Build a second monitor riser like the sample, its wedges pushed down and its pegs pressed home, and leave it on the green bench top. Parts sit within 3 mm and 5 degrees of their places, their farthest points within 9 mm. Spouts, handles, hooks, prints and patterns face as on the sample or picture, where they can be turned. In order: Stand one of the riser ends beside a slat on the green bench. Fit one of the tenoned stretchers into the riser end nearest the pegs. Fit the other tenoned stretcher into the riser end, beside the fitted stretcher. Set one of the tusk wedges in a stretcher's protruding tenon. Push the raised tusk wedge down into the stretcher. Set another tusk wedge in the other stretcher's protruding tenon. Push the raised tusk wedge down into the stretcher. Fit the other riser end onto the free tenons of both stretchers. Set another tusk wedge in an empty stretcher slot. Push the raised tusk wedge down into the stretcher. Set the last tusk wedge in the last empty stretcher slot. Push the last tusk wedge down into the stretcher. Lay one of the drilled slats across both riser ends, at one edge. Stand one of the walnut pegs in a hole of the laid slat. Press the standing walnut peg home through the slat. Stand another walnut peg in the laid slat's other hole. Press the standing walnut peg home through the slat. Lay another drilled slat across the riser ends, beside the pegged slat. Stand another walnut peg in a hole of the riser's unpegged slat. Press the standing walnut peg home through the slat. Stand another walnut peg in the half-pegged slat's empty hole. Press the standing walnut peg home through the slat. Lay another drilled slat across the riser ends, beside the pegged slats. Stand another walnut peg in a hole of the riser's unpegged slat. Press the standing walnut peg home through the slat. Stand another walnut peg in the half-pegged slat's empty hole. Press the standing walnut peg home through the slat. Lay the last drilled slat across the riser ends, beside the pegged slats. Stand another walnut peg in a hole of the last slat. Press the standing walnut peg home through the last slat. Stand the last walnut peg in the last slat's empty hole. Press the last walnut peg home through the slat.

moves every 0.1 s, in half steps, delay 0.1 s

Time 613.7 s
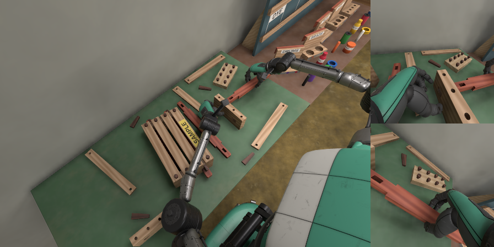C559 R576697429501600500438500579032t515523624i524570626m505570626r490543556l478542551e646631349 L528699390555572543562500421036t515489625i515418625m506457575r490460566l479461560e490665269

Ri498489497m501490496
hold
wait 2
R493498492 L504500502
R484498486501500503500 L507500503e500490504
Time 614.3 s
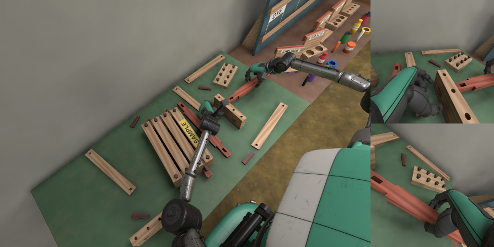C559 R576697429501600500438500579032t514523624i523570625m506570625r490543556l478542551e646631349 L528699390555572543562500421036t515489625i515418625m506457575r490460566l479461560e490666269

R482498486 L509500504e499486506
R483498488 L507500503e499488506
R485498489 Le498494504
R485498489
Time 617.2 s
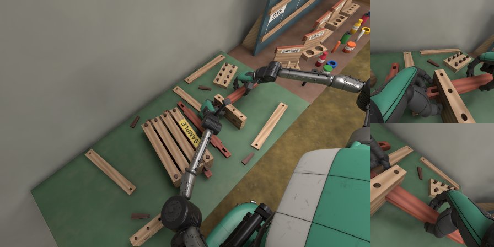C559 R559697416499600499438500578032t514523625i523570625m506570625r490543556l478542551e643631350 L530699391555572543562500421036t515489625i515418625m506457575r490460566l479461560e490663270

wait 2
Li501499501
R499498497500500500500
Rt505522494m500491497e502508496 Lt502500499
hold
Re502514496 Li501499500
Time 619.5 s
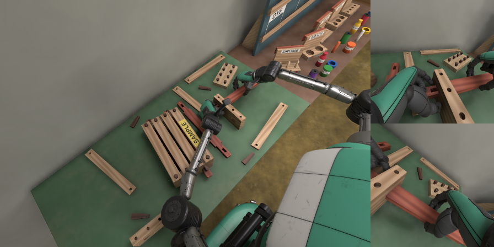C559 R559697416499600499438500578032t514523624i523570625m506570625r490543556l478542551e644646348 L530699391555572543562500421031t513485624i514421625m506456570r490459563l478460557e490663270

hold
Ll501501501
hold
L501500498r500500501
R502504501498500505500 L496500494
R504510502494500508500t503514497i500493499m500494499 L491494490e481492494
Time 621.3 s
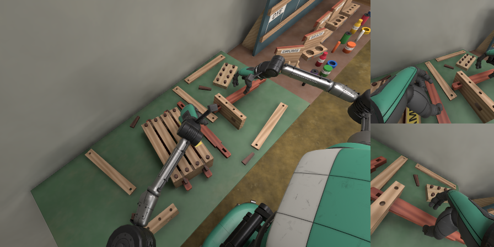C559 R556687413491599494448501585049t515515625i524578626m506579626r490540562l479540557e644644348 L507674362545582534554505416036t515489624i515418625m506456574r490459565l479461559e460644249

R459466464499536497500r500500502 L436480417497510512500e464482414
R460476462499536497500r500500502l500500501 L436486417498512510500e471484408
R460484462499536497500r500500502 L435490416498512510500e478484407
R460488462499536497500r500500502 L435494416497512512500
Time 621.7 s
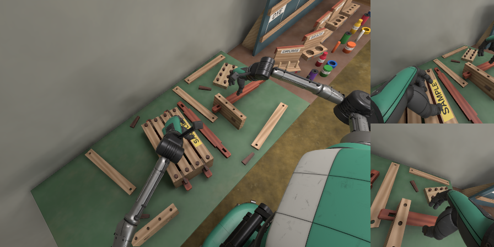C559 R547679405492600495472502596050t515514625i524579626m506580626r490540564l479539559e636650352 L493669345541587529547507412036t515489624i515418625m506456574r490459565l479461559e452640230

R459494464499536497500 L435500414495512511500
R459496464500536496500 L435502416496510509500
R460498462500536496500 L435506416498510510500
R462498463499536497500 L439508420498510510500
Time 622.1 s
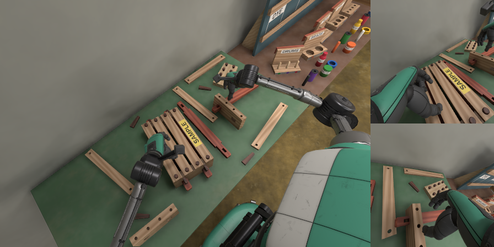C559 R539678398492600497496503600050t515514625i524579626m506580626r490540566l478539560e621656355 L480669328536590524540509409036t515489624i515418625m506456574r490459565l479461559e450638209

R460500462499536497500e427510507 L451508434496510509500
R457502463499534497500e436474515 L465506451498508505500
R455506463499534497500e448428527 L482502477
R460510462499536497500e451404526 L496500494499500502500
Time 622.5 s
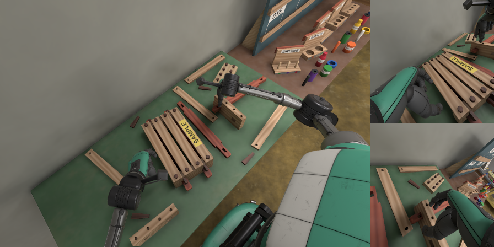C559 R529678389494600499526503596050t515514625i524579626m506580626r490540566l478539560e606657357 L467671312531593521532510406036t515489624i515418625m506456574r490459565l479461559e452636194

R465516465497538497500e449412517 L500500500
R465518467497536497500e438430505
R463526466499536497500e432452496
R461532465499536497500e428466490
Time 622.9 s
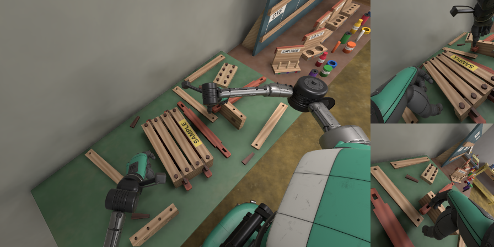C559 R521681381497600499552502586050t515514625i524579626m506580626r490540566l478539560e594639361 L467671311530593520532510406036t515489624i515418625m506456574r490459565l479461559e452636193

R460540462499536497500e427482483
R462546463499534497500e428496479
R468546468499530497500e438498477
R476540476499524497500e454498480
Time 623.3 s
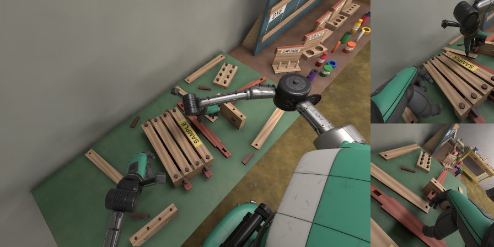C559 R513688375499600500571501571050t515514625i524579626m506580626r490540566l478539560e578634358 L467671311530593520532510406036t515489624i515418625m506456574r490459565l479461559e452636193

R486520487e474496489
hold
R500498500499500502500
hold
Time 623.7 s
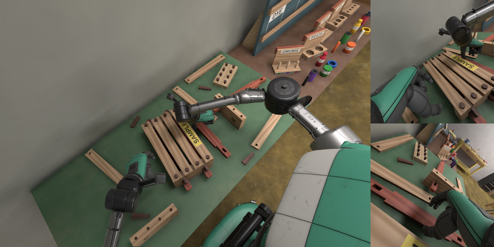C559 R509695371500600500580500560050t515514625i524579626m506580626r490540566l478539560e572634355 L467671311531593520532510406036t515489624i515418625m506456574r490459566l479461559e452636193

R501504498 L500500500
R500522500e496498498
R502536501498500499500e495498498
R502540501e497506497
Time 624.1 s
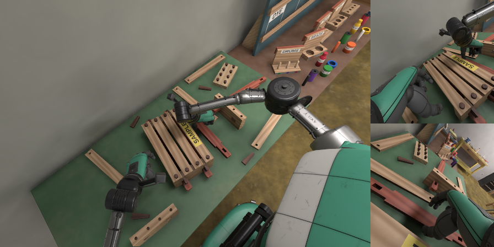C559 R509696371500600500580501560050t515514625i524579626m506580626r490540566l478539560e571634355 L467671311531593520532510406036t515489624i515418625m506456574r490459565l479461559e452636193

R500536500t500504500i500495500m500495500e497512497
R500524500t500505500i500494500m500494500
R500512500t500505500i500494500m500494500
Rt500505500i500494500m500494500
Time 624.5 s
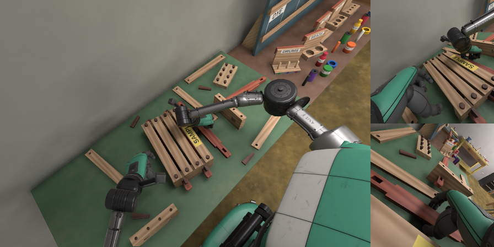C559 R509704371500600499580501560044t515517625i524575626m506576626r490540566l478539560e570636354 L467671311531593520532510406036t515489624i515418625m506456574r490459565l479461559e452636193

R502500501499500502500t500505500i500494500m500494500
Rt500505500i500499500m500494500
Rt500503499i500498499m500498499
Rt500511498i499494499m500496498r500500499l500500499
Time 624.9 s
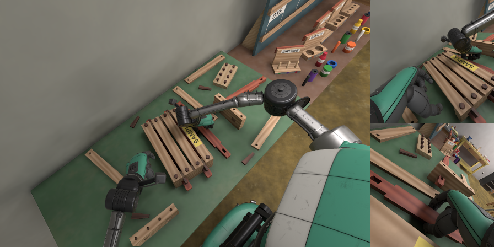C559 R509704371499600499580501560035t515520625i524570626m506570626r490540566l478539560e571636355 L467671311531593520532510406036t515489624i515418625m506456574r490459566l479461559e452636193

Rt501518496i499490498m500492497r500500497l501500497
Rt501522494i498489497m499490496 Le500488496
R501498498t502522494r500500497 Le499476497
Rt502522494i499489497m499490496r500500497l501500498 Le499472497
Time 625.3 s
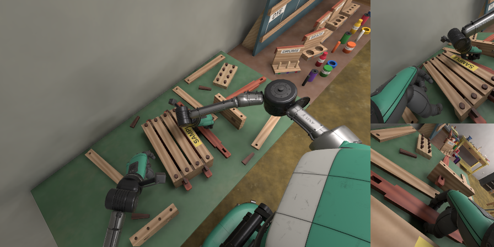C559 R509704371499600499580501560032t515522624i524569625m506569625r490540563l479539557e571636354 L467671311531593520532510406036t515489624i515418625m506456574r490459566l479461559e452635193

Rm500490497l501500498 Le500470500
Rr500500497l500500498 Le501466498
Rr500500497l500500498 Le501468503
Le501472503
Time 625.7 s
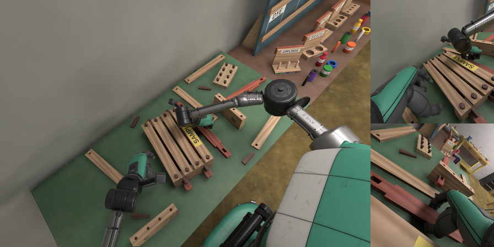C559 R509704371499600499580502560032t515522624i524569625m506569625r490540560l479539555e571636354 L467671311530593520532510406036t515489624i515418625m506456574r490459566l479461559e452629193

Rr500501497l500501498 Le502470501
Le502466501
Le503466503
Rr500501499l500501499e498498499 Le503474503
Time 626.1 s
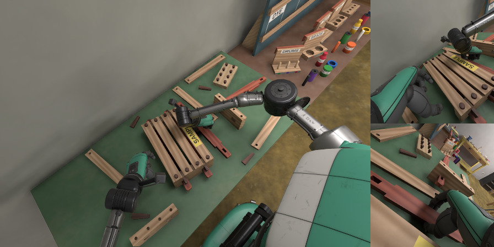C559 R509705371499600499580501560032t515522624i524569625m506569625r490541557l479540552e571636354 L467671311531593520532510406036t515489624i515418625m506456574r490459566l479461559e452622193

hold
hold
Rr499501499l500501499 L500498500
hold
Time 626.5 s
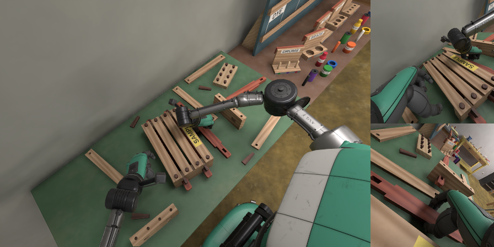C559 R509704371499600499580501560032t515522624i524569625m506569625r490542557l478541552e570635354 L467671311531593520532510406036t515489624i515418625m506456574r490459566l479461559e453619194

R500498500
R502482501 L515500511501498498500
R502458501 L534502526502496495500
R516436509500492500500e523458512 L557504545501494492500
R533420519500482500500 L574508559502492490500e492476571
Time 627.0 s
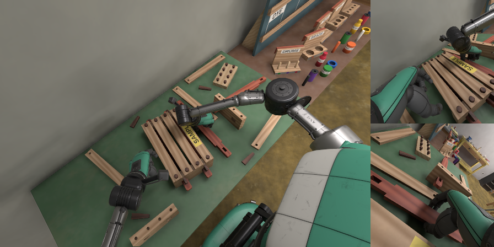C559 R509700371499600499580502560032t515522624i524569625m506569625r490542556l478542551e571634355 L470671314532592521534510406036t515489624i515418625m506456574r490459566l479461559e452618196

R549412527500474500500 L584510568503490488500
R559412531500470500500 L587510570503490488500
R564420533500468500500 L585510569503488488500
R569434533500464500500 L584510566503488488500e507510593
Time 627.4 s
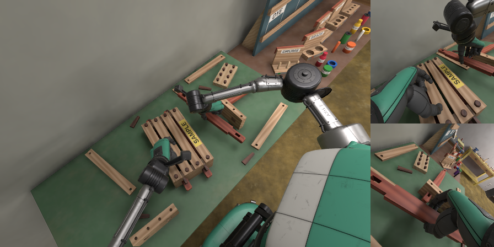C559 R518683376499600499568502573032t515522624i524569625m506569625r490542556l478542551e586623360 L488673328538589524540508409036t515489624i515418625m506456574r490459566l479461559e451615214

R570452534500462500500 L584512566503488488500e514514596
R571468536500462500500 L585512569503488488500e517522593
R571480536500462500500 L585514569503490488500e523532591
R571488536500464500500 L584516568503490488500e532534591
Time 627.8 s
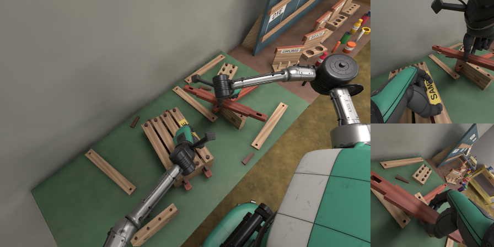C559 R534672384499600499545502589032t515522624i524569625m507569625r490542556l478542551e608619361 L506676342544585529548505413036t515489624i515418625m506456574r490459566l479461559e454618235

R571494536500464500500 L582516567505488489500e540532588
R572498534500462500500 L583520565505488489500e546536584
R572498534502462501500 L581528565503490488500e552542580
R572498534502462501500 L579536564503490488500e557548574
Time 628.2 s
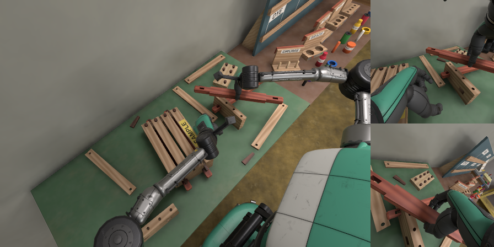C559 R547671391499600498522502598032t515522624i524569625m507569625r490542556l478542551e631622356 L523679356548581534554503416036t515489624i515418625m506456574r490459566l479461559e462625255

R572498534500462500500 L568548554502490490500e557550563
R570496535500462500500 L550560540502492495500e547552543
R570496535500462500500 L530564526e536548527
R572498534500462500500t503522494i498488497m499489496r500501500 L515562515e526542516
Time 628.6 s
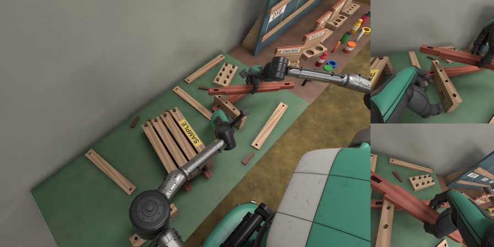C559 R565670399499600498490502599032t515522624i524569625m507569625r490542556l478542551e649629346 L540690369552576539560499420036t515489624i515418625m506456574r490459566l479461559e474635268

R572498534500462500500 L507544508e515528507
R571500536502462501500 L502520501
R571508536501462503500
R572520534500462500500
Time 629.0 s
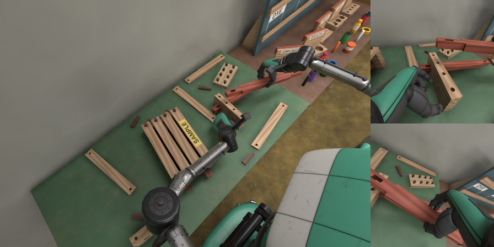C559 R580671407499600498462502592032t516522624i524569625m506569625r490543556l478542551e659634336 L543699372552576539561500421036t515489624i515418625m506456574r490459566l479461559e478642271

R561544530500468500500e514516478
R543576521500476500500e509516484
R522592510500486500500
R503594497
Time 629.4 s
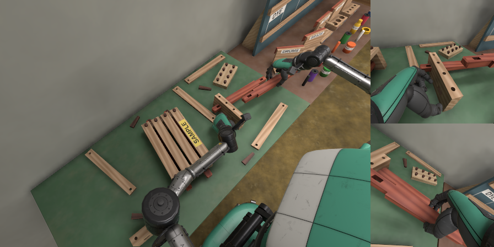C559 R593681414498600497441501581032t516522624i524569625m506569625r490543556l478542551e663638331 L543699371551576539561500421036t515489624i515418625m506456574r490459566l479461559e478642271

R487578485 L500500500501500498500
R475554478
R478528481
R489508491
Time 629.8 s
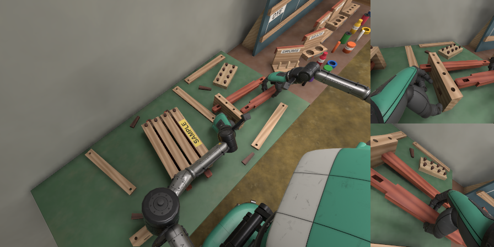C559 R591698412499600497439502579032t516522624i524569625m506569625r490543556l478542551e663637331 L543699372552576539561499421036t515489624i515418625m506456574r490459566l479461559e478642271

Rt501521494
hold
R500498500
R495500496499498502500 L502498501
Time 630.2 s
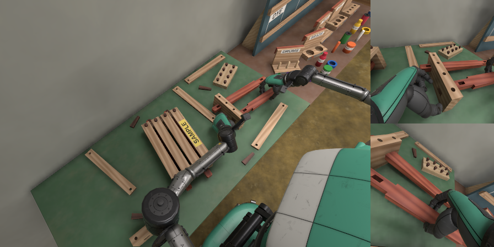C559 R590699411499600497439502579032t516522624i524569625m506569625r490543556l478542551e662637332 L543699372552576539561500421036t515489624i515418625m506456574r490459566l479461559e478642271

R489500491501494503500 L504498502499500502500
R483500488501494503500 L506498505
R485502489499498502500 L506500505
R485502489497500503500 L505500502498502499500
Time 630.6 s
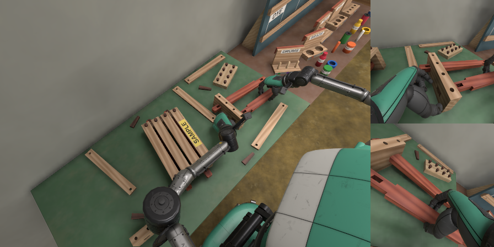C559 R588699410498600497437500578032t516522624i524569625m506569625r490543556l478542551e662637332 L543699372551576539561500421036t515489624i515418625m506456574r490459566l479461559e479642271

R485500489
R486500487499500502500 L500498500500500500500
R484500486
R487500490499500502500 Li501499500
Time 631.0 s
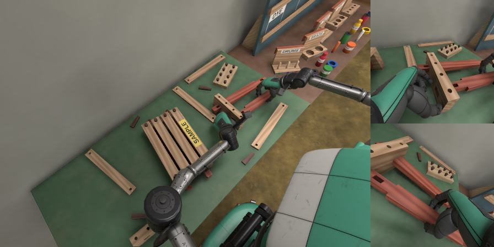C559 R585700407496600496437501578032t514522624i523569625m506569625r490543556l478542551e662637332 L544699373552577538560499420037t513489624i514418625m506456574r490459566l479461559e480641272

Lt502499500
Lt503499501
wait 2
R498496495t505532490i498483495m500485494 Lt504499501
R498494495504500502500t506536488i498481495m500483494 Lt504499500
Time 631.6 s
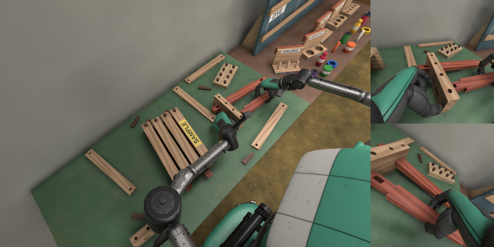C559 R584701406495600496437500578032t513522624i523569625m506569625r490543556l478542551e662637332 L544699373552577538560499420037t513489625i515418625m506456574r490459566l479461559e480641272

R490494489504502502500t506536487i498481494e503508493 Li501499501
R477496479e500504500 Lt504499500
R466496474i498481494m500483493e495500506
R462498472e494500508 Lt505499500
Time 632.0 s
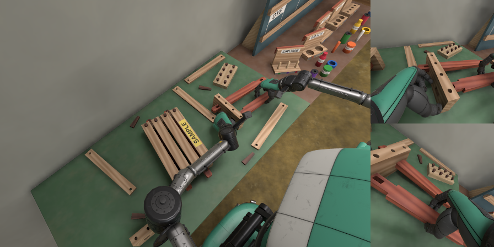C559 R582700405495600498439499579032t513522624i523569625m506568625r490543556l478542551e663637331 L544699373551577538560499420037t514489625i515418626m506456574r490459566l479461559e480641272

R462496472499498502500
R465498471
R469496475
R474496480 Lt505499500i501499499
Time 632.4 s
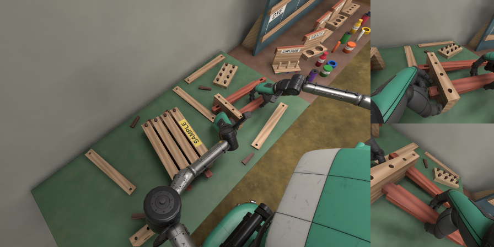C559 R575700399495600497438499579032t513522624i523569626m507568625r490543556l478542551e661637333 L544699373551577538561499420037t514489624i515418626m506456574r490459566l479461559e479642272

R482496486
Rt507536487 Lt505499500
hold
Lt506498500
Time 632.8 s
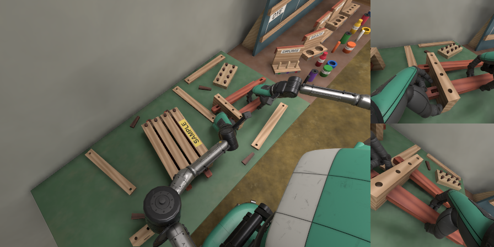C559 R573700397495600497438499579032t513522624i523569626m507569625r490543556l478542551e661637334 L544699373552577538560499420037t514489624i515417625m506456574r490459566l479461559e479642272

hold
R495500496t505523494i499488497m499489496 L504498500
R498502499498500504500t501504500i500498500m500498500 L498498495i501500501
R502504501498500505500t500499500i500501500m500501500 L493496492
Rt500499500i500502500m500502500 L489490491t505498500
Rt500499500i500502500 L487476490t499499500i499501500e484480491
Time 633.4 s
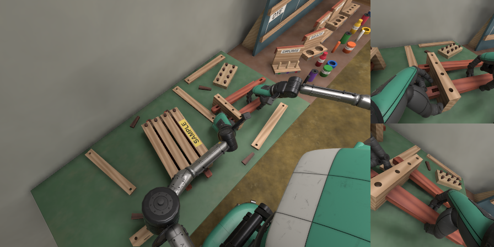C559 R572700397493600496438498579035t513520625i523570626m507569626r490543556l478542551e661637334 L543699372552577538560499420036t519488624i516417626m506456574r490459566l479461559e478642271

Rt500498500i500502500m500502500 L486452487t496501500e481464489
R500494500t501494500i500506500m500506500r500499502l500499502 L487432490t495501500e482456487
R501480498t501495500i500506500m500507500r500499504 L492416494e485450489
R501470498t501498500r500497505l501498506 L494414495e489448491
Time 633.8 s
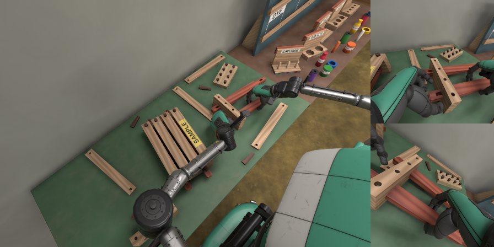C559 R572700397492600496438498579039t513518625i523572626m507572626r490543556l478542551e661636334 L540691370552576538560499420036t517488624i515418626m506456574r490459566l479461559e474635268

R500466500m499502500r500499506l501499503 L497424497e493456492
R500470500t501501500r500500504l501497504 L498442499e497468497
R500484500r500501503l501499503 L502472501
Rr500500502 L502492501
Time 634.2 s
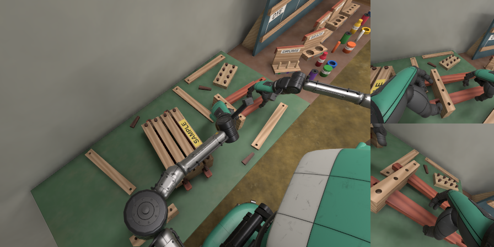C559 R573694397492600496438498579047t514515625i523577626m506578626r490541563l478540556e662637332 L539673369552577539561499420036t515488624i515418626m506456574r490459566l479461559e473626267

Rr500500502 L500498500
Rl500500501
Ri500501500l500500501
Rt500495501i499507501m500491496
Rt500486501i496517501m499475481
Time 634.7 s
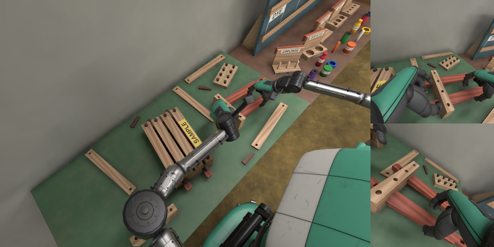C559 R573693397492600496438498579047t515516625i523578626m506578626r490541565l479539559e662637332 L539672369552577538560499420036t515488624i515418626m506456574r490459566l479461559e473625267

Rt500478500i495523499m499471466r500499501
Rt500478498i494520497m500477456
Ri495512497m501489471
hold
